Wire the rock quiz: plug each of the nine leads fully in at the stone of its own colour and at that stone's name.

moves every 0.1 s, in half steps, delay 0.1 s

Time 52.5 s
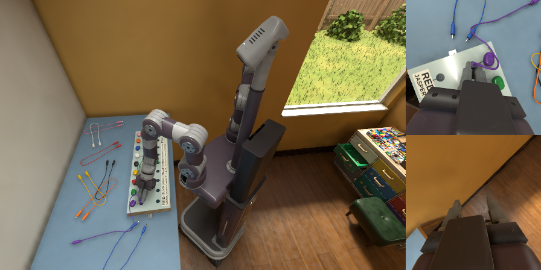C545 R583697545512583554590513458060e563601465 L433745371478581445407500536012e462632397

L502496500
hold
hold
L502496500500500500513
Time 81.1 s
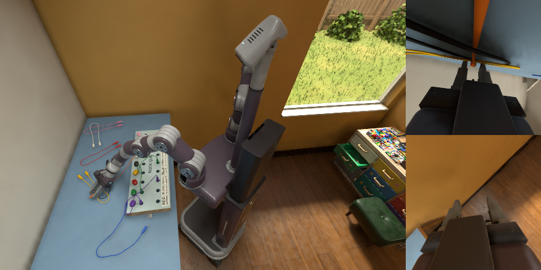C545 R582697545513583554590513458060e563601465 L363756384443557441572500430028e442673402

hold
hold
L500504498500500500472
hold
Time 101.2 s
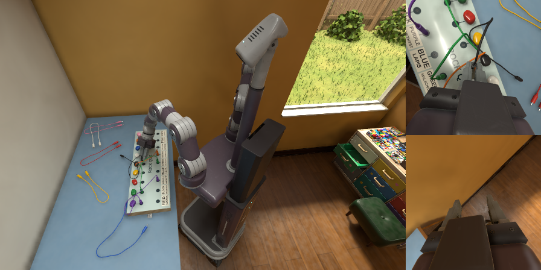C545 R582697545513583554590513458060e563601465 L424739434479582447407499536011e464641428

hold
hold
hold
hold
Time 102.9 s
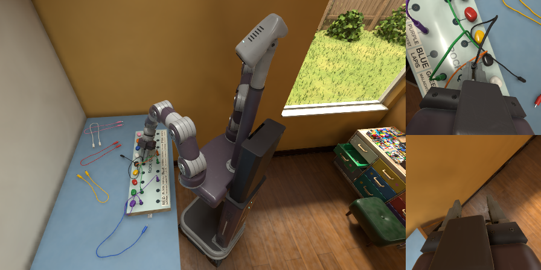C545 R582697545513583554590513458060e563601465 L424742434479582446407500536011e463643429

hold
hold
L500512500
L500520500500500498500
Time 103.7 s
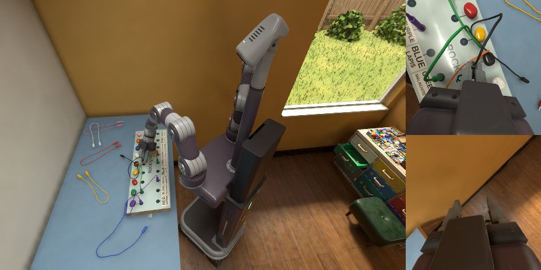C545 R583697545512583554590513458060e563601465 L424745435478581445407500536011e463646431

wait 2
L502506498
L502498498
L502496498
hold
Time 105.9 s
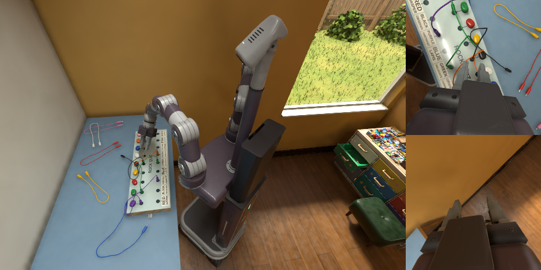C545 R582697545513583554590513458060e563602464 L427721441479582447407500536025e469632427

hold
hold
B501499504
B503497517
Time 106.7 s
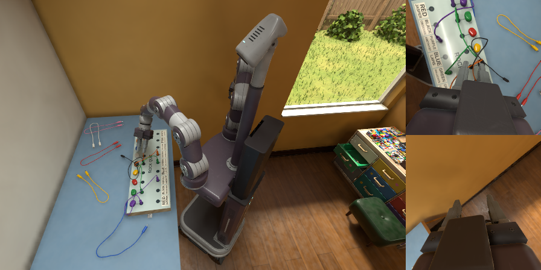C545 R563697554505583555595513471060e555602472 L423721430487582444403500523025e466632422

B513488568
B512489562
B510492551
B507495535
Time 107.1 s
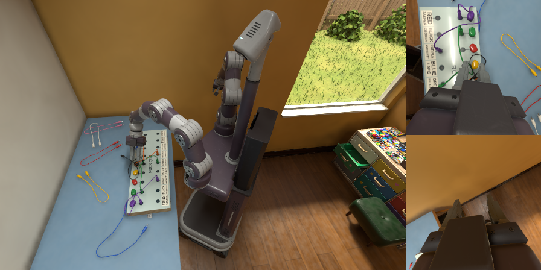C545 R535697563495584555598513488060e542602480 L419721416497582443400500506025e464632415

B503497517
hold
hold
hold
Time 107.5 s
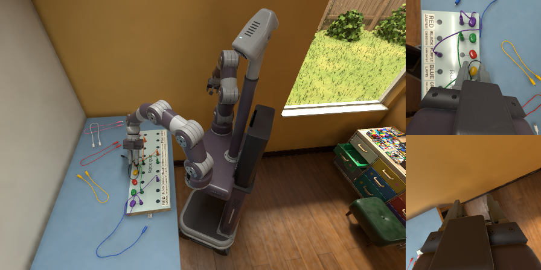C545 R530697564494583555599513491060e539602481 L419721413499582443400500503025e463632414

hold
hold
hold
hold
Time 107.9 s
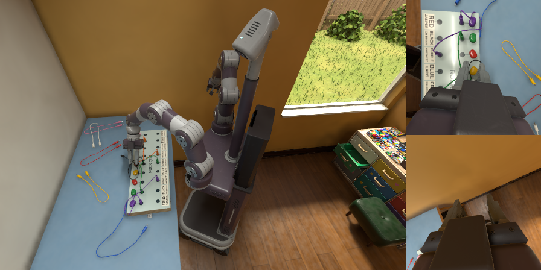C545 R530697564494583555599513491060e539602481 L419721413499582443400500503025e463632414

E499500
E485501
E458502
E424504
E396506
E384507
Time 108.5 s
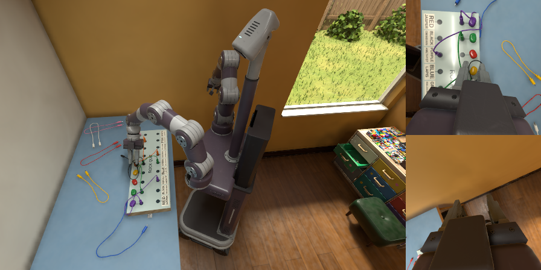C545 R530697564494583555599513491060e539602481 L419721413499582443400500503025e463632414

E393507
E421505
hold
hold
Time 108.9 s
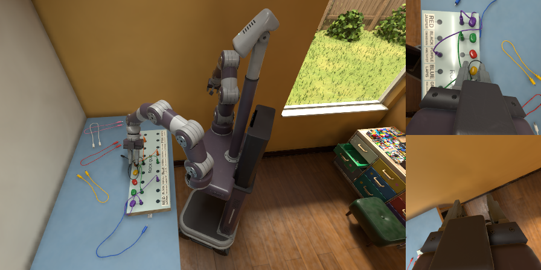C545 R530697564494583555599513491060e539602481 L419721413499582443400500503025e463632414

hold
hold
hold
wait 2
L497498508502496518500
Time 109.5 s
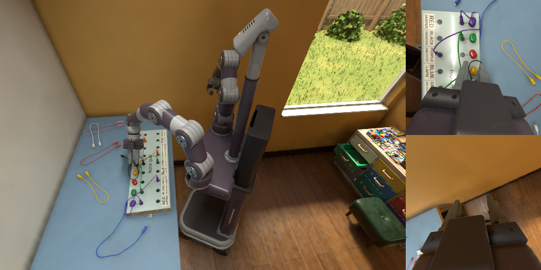C545 R530697564494583555599513491060e539602481 L419721413499582443400500503025e463632414

L492496519503494536500
L488492527507492552500
L487492531513488559500
L485492536522486562500
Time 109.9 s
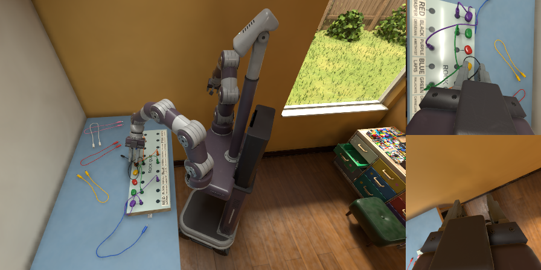C545 R530697564494583555599513491060e539602481 L417720418479580445404473497025e470630414

L483492538530488562512
L481494538537488557500
L481496538545486550513
L481496538552486543500
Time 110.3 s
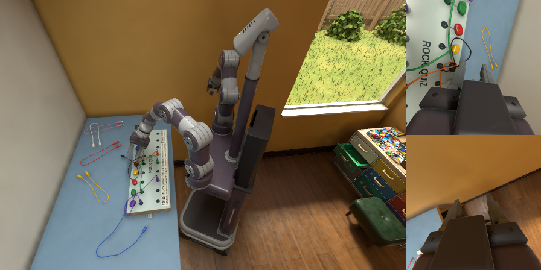C545 R530697564494583555599513491060e539602481 L413719426449576459425438478049e478629412

L483496538556484539511
L483496538559482533500
L481498538561482527500e514506483
L481506538562480520500e503504492
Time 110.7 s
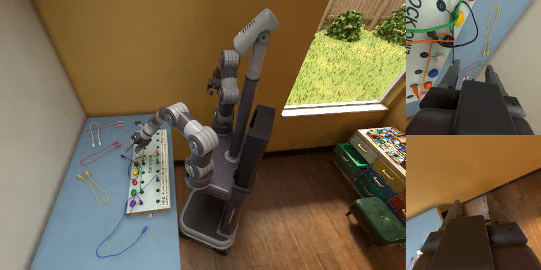C545 R530697564494583555599513491060e539602481 L409718434433572482447436444060e483631407

L483518538564480514500e494510497
Re500500498 L483534534559478507500e490526499
L483544532556478501500e484536503
Re500502496 L483550534554476495500e479540508
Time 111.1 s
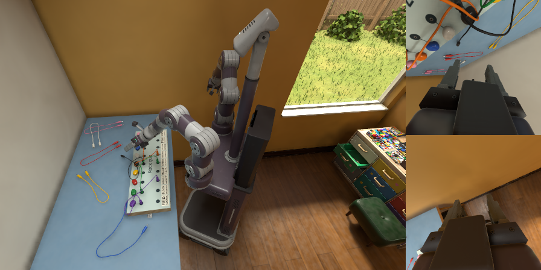C545 R530697564494583555599513491060e539602481 L405723442428569502462463415060e481635407

L483552534551474489500
L486540527541478490500e477532510
Re500494504 L490528517530484493500e483522508
L495512509516492497500
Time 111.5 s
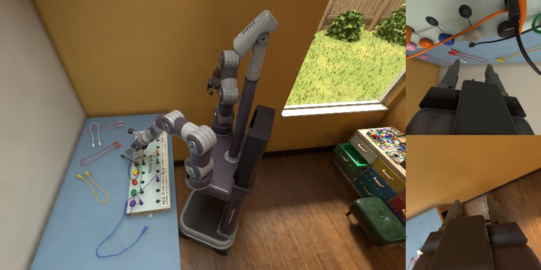C545 R530697564494583555599513491060e539602481 L402733449430571514476495403060e476642409

L498504500
hold
hold
L500492498
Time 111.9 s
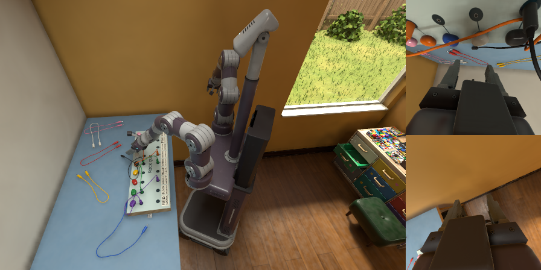C545 R530697564494583555599513491060e539601481 L401734450431571515478500402060e476643409

L500484500
L500476500
L502472498
L502472498
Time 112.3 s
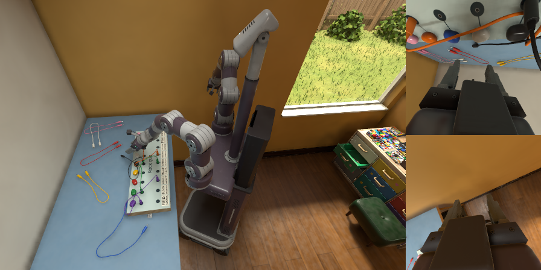C545 R530697564494583555599513491060e539601481 L401731450431571515478500402060e477639409

L500474498
L500478498
L500484498
hold
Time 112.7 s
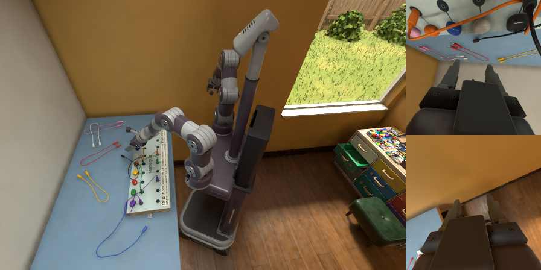C545 R530697564494583555599513491060e539601481 L401726450431571515478500402060e477636408

hold
hold
B498502497
B494506489
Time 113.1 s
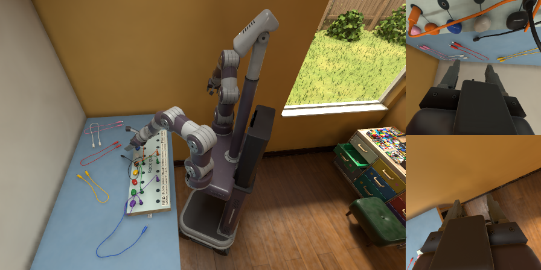C545 R530697564494583555599513491060e539601481 L401726450431571515478500402060e477636408

B487513476
B480521463
B473529451
B468535441
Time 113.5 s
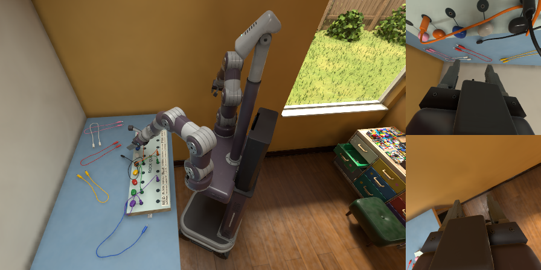C545 R545697556498584555598513483060e550601469 L407726453432571520470499404060e481636403

B464539433
B462543427
B460546422
B459547420
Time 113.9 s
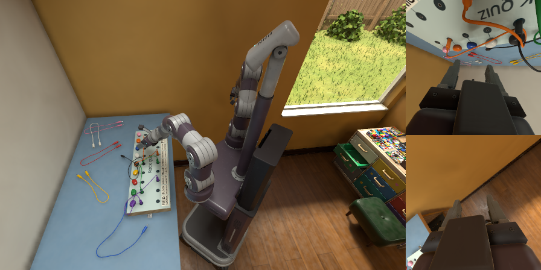C545 R579697530509584554592513464060e567601444 L424726456438571533452499412060e486636393

B459546421
B460545424
B463542429
B467537436
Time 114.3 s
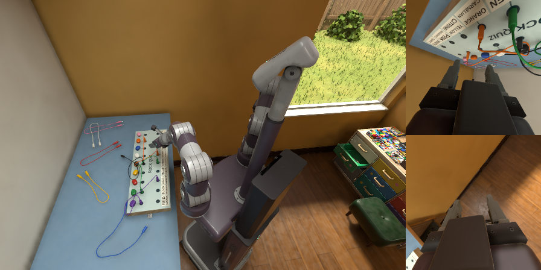C545 R611697492521583551582514444060e579602412 L443725456447571547433499425060e489636381

B471532445
B476526456
B482519468
B490510481
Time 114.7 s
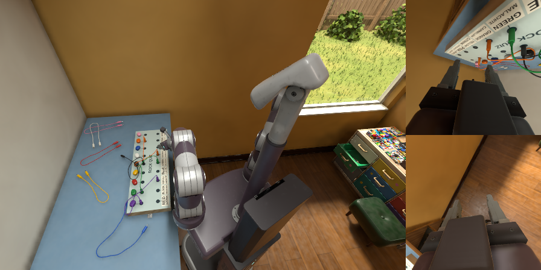C545 R626696464529583547572514432060e583601393 L455725453455571554423500436060e489636374

B496504492
hold
hold
hold
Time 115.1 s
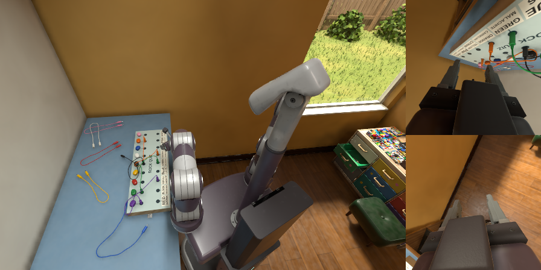C545 R629697461530583546571513431060e584602391 L457726454456571555421499438060e489636373

hold
L472494488497496497500
L441490482494490494500
L413486476493486490500
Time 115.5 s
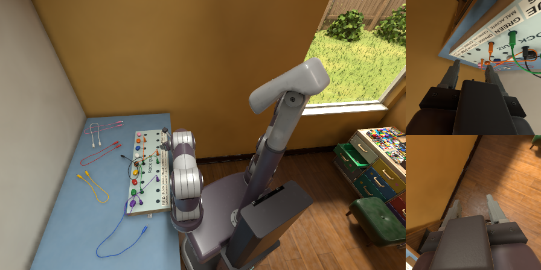C545 R629697460530583546571513431060e584601391 L453725453456572554423500437060e487634374

L396484471490482487500
L390488468487480487500
L390496468489480489500
L391506469490482490500
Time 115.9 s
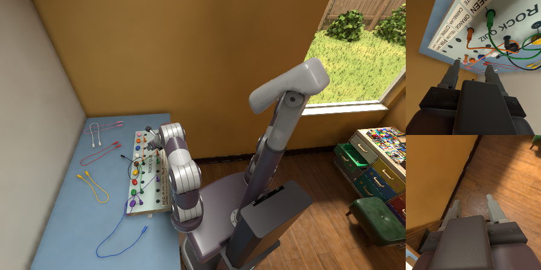C545 R628697460530583546571513431060e584601391 L432723447457580542431501427060e474627379

L396510471490482490500
L406514472490484490500
L417518475492486491500
L437514481494488494500
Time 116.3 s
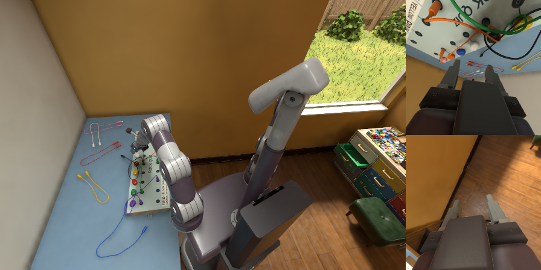C545 R628697461530583546571513431060e584601391 L411726441459586531440501420060e460626384

L458506488497492497500
L479500493
hold
L500496500499500501500
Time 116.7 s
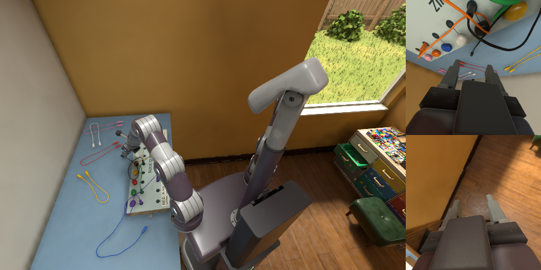C545 R628697460530583546571513431060e583601391 L404728439460587528444501417060e457628384

hold
hold
L469514519501502501468
L439532540503502503500
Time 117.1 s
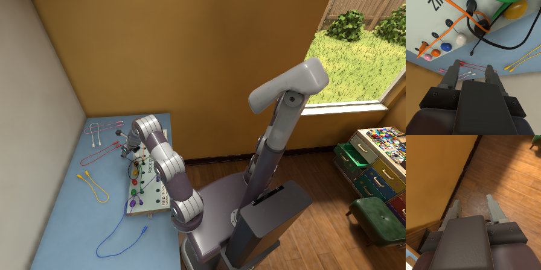C545 R628697460530583546571513431060e584601391 L403728439459587527444500417060e455630385

L430550546503502503500
L435560542504502504500
L449572533506502506500
L462578524504502507500
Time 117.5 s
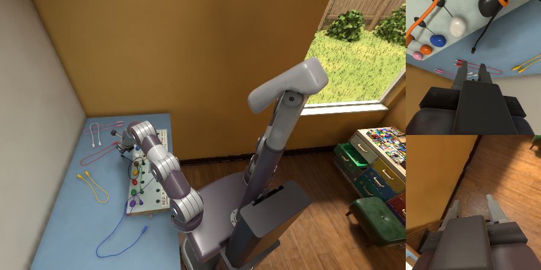C545 R628697461530583546571513431060e583601391 L390739449459586529443500418028e447647391

L476570515503504506500
L486556508504504504500
L494538503
L497526500
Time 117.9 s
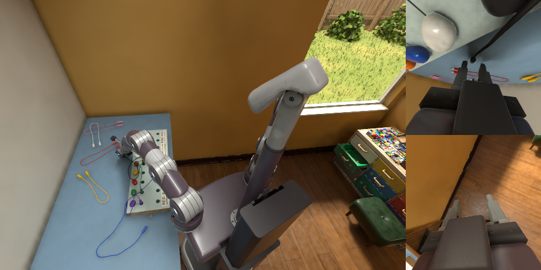C545 R628697461530583546571513431060e583601390 L385753452457584532441500419028e444660394

L500516500
L500512500
L500508500
L499506499
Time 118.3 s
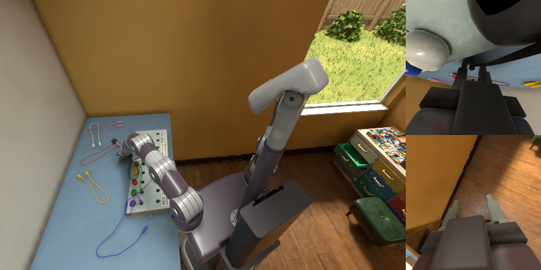C545 R628697460530583546571513431060e583601391 L385757452456584532441500419028e444663394

hold
L501504499
hold
hold
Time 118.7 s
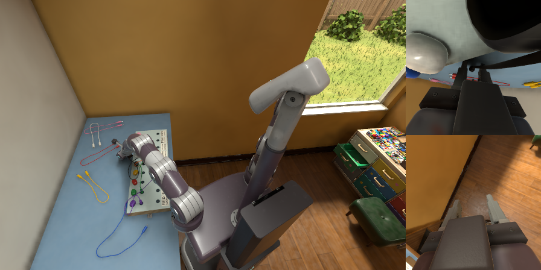C545 R628697460530583546571513431060e584601391 L385757452456584532441500419029e444663394

L500502497500500500472
hold
hold
hold
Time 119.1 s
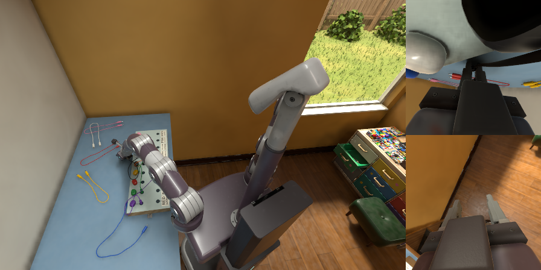C545 R628697460530583546571513431060e584602391 L384757452456584532441500419011e444663394

hold
hold
L507472499496504501500
L516440499489510503500
L537416500473526507500
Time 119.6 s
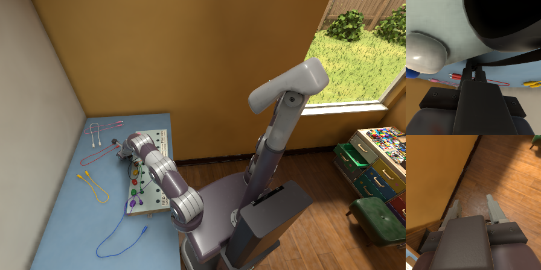C545 R628697461530583546571513431060e584602391 L385756452456584532440499420011e444661394

L559412501457540511500
L578412502448548512500
L585416504445550512500
L586418499445550512500
